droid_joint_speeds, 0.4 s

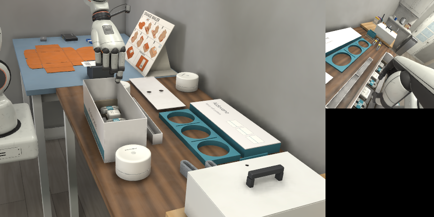R joints -26 2 114 -58 93 97, 487 86 193, 3 9 -100, 3 -100 -9, 29, tips 22 32 176, 22 102 178, 9 62 105, -14 57 94, -30 55 84. Torso joints 472. Base. Camera 119 -1203 655, 37 84 -41, 92 -38 5

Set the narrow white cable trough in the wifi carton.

[0.14, -0.36, 0.39, 0.06, -1.01, -0.75, 0.87, 0.000, 0.012, 0.000, 0.000, -0.014, 0.000, 0.000, 0.000, 0.000, 0.000, 0.000, -0.002, 0.000, 0.000, 0.000, 0.000, 0.000, 0.000, 0.000]
